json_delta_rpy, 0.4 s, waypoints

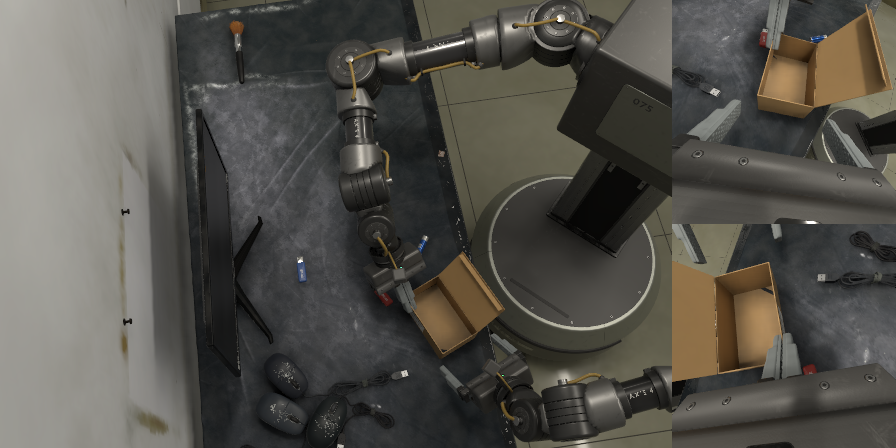R 565 -222 44, 24 60 -76, 93 -37 0, 0. L 585 -63 63, -28 -71 -64, -93 37 0, 110. Camera 959 -65 1445, -30 -25 -92, -60 80 -3

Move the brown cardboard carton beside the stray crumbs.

{"right": {"position": {"x": 0.2, "y": -0.1, "z": 0.4}, "rotation": {"roll": -0.3, "pitch": 0.2, "yaw": -0.2}, "grip": 0.33}, "left": {"position": {"x": 0.0, "y": 0.1, "z": 0.1}, "rotation": {"roll": 0.0, "pitch": 0.2, "yaw": 0.2}}}
